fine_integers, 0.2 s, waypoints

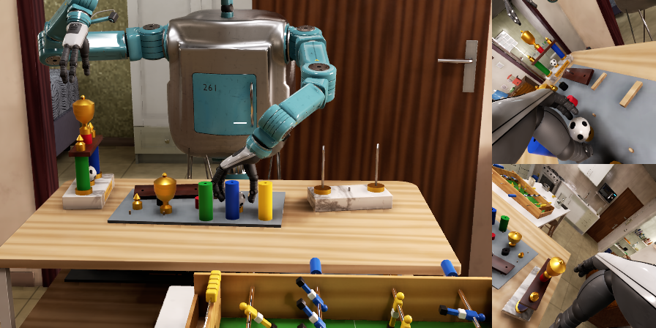R 462 -329 317, 0 0 -100, 100 0 0, 96, tips 15 -12 123, 21 106 124, 4 106 125. L 607 130 47, -1 0 -100, 9 100 0, 58, tips 15 -10 124, 24 -84 125, 6 -83 125. Base. Camera 2275 473 617, -94 -18 -27, -19 98 -1
46214,-32872,31674,22203,22221,-1,9600,1503,-1200,12308,2122,10562,12426,404,10631,12533,60652,13032,4683,-1357,-31325,12,5815,1516,-1028,12442,2365,-8362,12550,624,-8324,12537,0,0,0

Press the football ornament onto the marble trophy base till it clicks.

46212,-32869,31670,22205,22221,-3,9600,1500,-1198,12309,2123,10560,12426,403,10630,12534,60663,13057,4705,-1348,-31332,-4,5431,1516,-1328,12442,2365,-8062,12549,624,-8024,12537,0,1,0
